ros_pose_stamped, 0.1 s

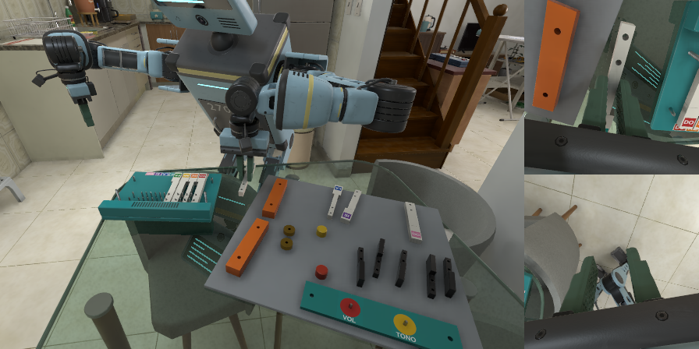R 419 -352 136, -1 0 -100, -47 -88 0, 32. L 423 213 91, -1 1 -100, 26 -96 -1, 11. Base. Camera 940 481 479, -77 -33 -55, -41 91 2
right_pose: {position: {x: 0.4194, y: -0.3515, z: 0.1363}, orientation: {x: 0.970, y: -0.243, z: -0.003, w: 0.002}}
right_gripper: {position: 0.0320}
left_pose: {position: {x: 0.4229, y: 0.2134, z: 0.0915}, orientation: {x: -0.991, y: -0.133, z: 0.004, w: 0.004}}
left_gripper: {position: 0.0106}
base: {forward: 0.0000, left: 0.0000, turn_left: 0.000}

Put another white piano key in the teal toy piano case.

right_pose: {position: {x: 0.4192, y: -0.3515, z: 0.1364}, orientation: {x: 0.970, y: -0.243, z: -0.003, w: 0.001}}
left_pose: {position: {x: 0.4400, y: 0.1639, z: 0.0915}, orientation: {x: -0.989, y: -0.150, z: 0.000, w: 0.003}}
left_gripper: {position: 0.0074}
base: {forward: 0.0000, left: 0.0001, turn_left: 0.000}
